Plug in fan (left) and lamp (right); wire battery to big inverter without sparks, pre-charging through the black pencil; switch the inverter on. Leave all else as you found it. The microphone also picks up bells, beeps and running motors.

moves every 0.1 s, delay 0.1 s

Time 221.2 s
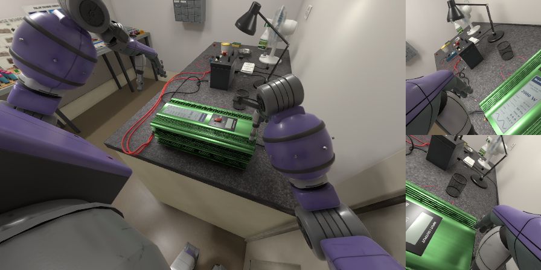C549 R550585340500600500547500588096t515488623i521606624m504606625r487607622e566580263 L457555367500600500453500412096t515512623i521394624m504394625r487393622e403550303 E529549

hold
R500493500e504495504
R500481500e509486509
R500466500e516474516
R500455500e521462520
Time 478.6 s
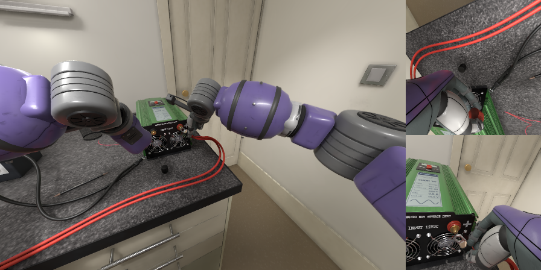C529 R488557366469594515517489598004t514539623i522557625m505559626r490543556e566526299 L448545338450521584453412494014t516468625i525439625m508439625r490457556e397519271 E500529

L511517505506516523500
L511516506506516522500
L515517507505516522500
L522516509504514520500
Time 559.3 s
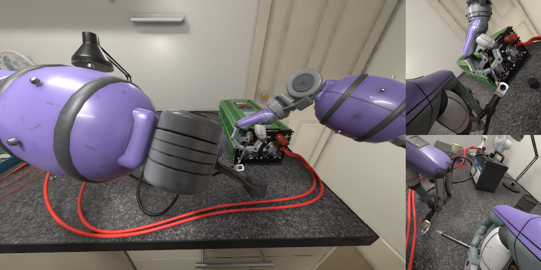C529 R532557337491598481410500544000t518537607i519552608m506545563r490544555e603528282 L508555319498594533471531409002t516468625i524448625m506452624r490457556e426507289 E500529

hold
L500499500
L500499502
L501499505
L503500506
L503500505
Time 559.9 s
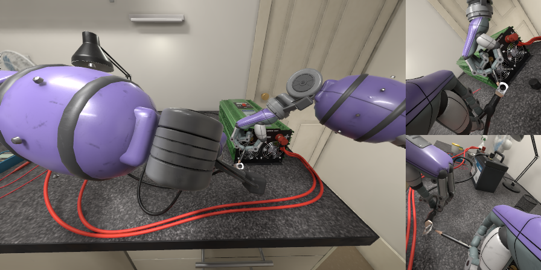C529 R532557337491598481410500544000t518537607i519552608m506545563r490544555e603528282 L508555320498594533472531409002t516468625i524448625m506452624r490457556e426507289 E500529

L503500504
L502500503
L501500502
hold
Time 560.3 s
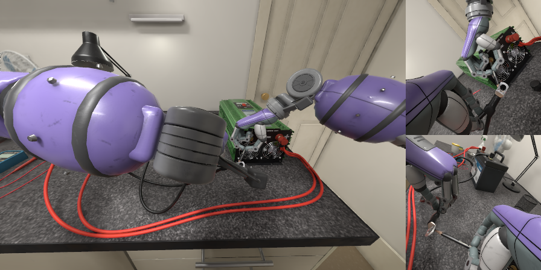C529 R532557337491598481410500544000t518537607i519552608m506545563r490544555e603528281 L509555322498594533471531409002t516468625i524448625m506452624r490457556e427507289 E500529

hold
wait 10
Ri503486488
hold
hold
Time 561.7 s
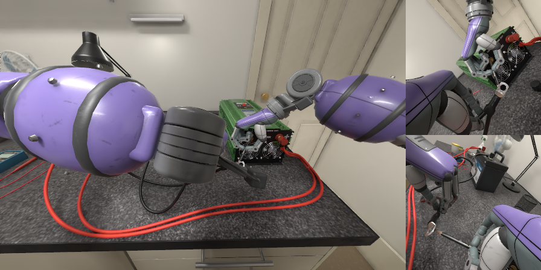C529 R532557337491598481410500544000t518537607i519552608m506545563r490544555e603528281 L509555322498594533471531409002t516468625i524448625m506452624r490457556e427507289 E500529

hold
hold
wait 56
Rt500511495i503487489
hold
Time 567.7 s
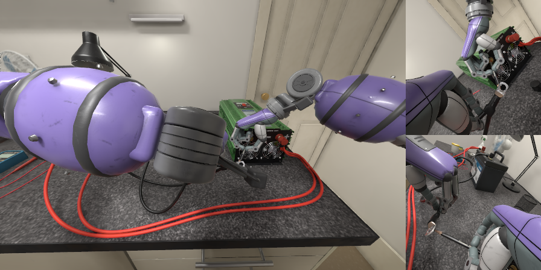C529 R532557337490598481410500544000t518537607i519552608m506545563r490544555e603528281 L509555322498594533471531409002t516468625i524448625m506452624r490457556e427507289 E500529

hold
hold
hold
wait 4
L494500496
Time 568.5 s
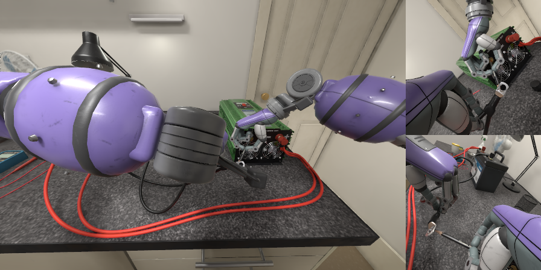C529 R532557337490598481410500544000t518538607i519552608m506545563r490544555e603528282 L509555322498594533471531409002t516468625i524448625m506452624r490457556e427507289 E500529

R500500499 L487500492
R497500490501501500500 L480499494e479497490
R496500482502502500500 L478500501501500500500
R509498483505506500500 L491501510504496497500
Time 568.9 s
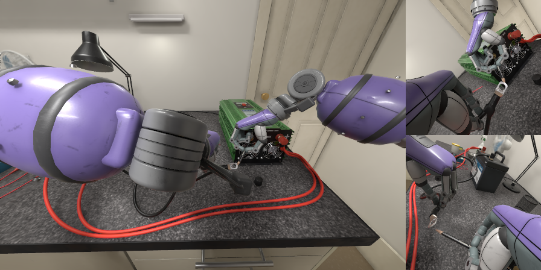C529 R532557335490598482411500545000t518538607i519552608m506545563r490544555e604528280 L503555320498594533471532410002t516468625i524448625m506453624r490457556e422507287 E500529

R524497488508510499500 L508503516507492494500
R533498492510512499500 L520505517509490493500
R534498493510512499500 L523506515510489493500
R534498493510512499500 L523505513511489492500
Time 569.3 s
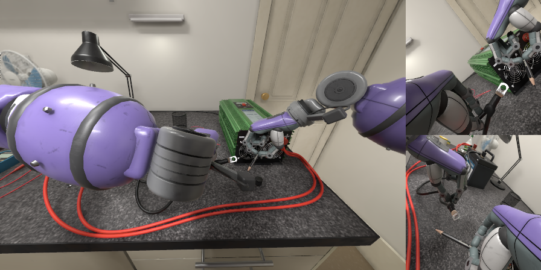C529 R542556330490599496418494557000t518538607i519552608m506545563r490544555e614529270 L506556327502590543485543411002t516468625i524448625m506453624r490457556e425510289 E500529

R533498494510512499500 L522505512511490492500e535511513
R533498494510512499500 L523506513511490492500e537511511
R534498494511512499500 L524506513511489492500e538513510
R534499494511512499500 L523505513510489492500e539514507
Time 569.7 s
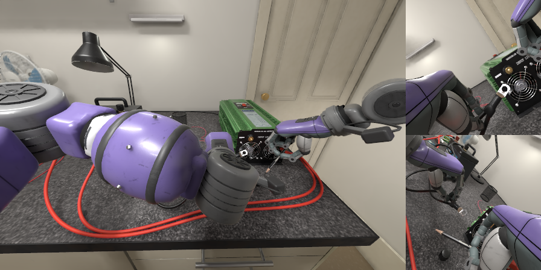C529 R556555329492599513429485569000t518538607i519552608m506545563r490544555e623530254 L516559333504582557505557418002t516468625i524448625m506453624r490457556e440516296 E500529

R533499494510512499500 L522505513510489493500e539514505
R529499494509511499500 L519504511509489496500
R526497495509510499500 L515501509508489498500
R522499496507508499500 L511500507506491500500
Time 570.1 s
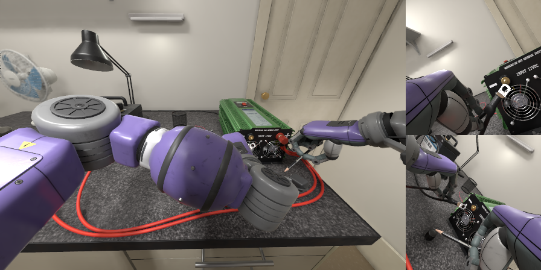C529 R570553327496596529442475577000t518538607i519552608m506545563r490544555e628530238 L525559339500573569523567429002t516468625i524448625m506452624r490457556e457521298 E500529

R517500497505506499500 L507501505505493501500e518510499
R509500498502504500500 L504500503
hold
L500500500500500500500
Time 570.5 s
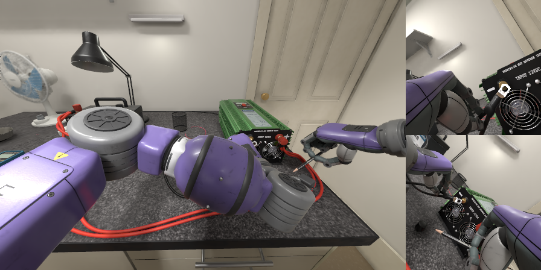C529 R576554327499594534448470580000t518538607i519552608m506545563r490544555e630531230 L527560341493569572528571435002t516468625i524448625m506452624r490457556e465525298 E500529

hold
hold
hold
L500500501503499500500
L500500502507499500500e506499499
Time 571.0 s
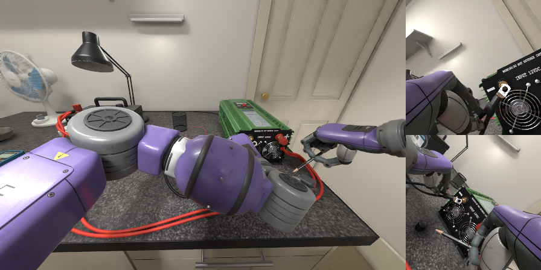C529 R576554326499594534448470580000t518538607i519552608m506545563r490544555e630531230 L527560341493568573528571436002t516468625i524448625m506452624r490457556e466526298 E500529

Re500500499 L500501502511498500500e516485495
Re500500499 L500501503513497500500e526473491
L500500504512498500500e525475490
R500500500 L500500503508498500500e518484492
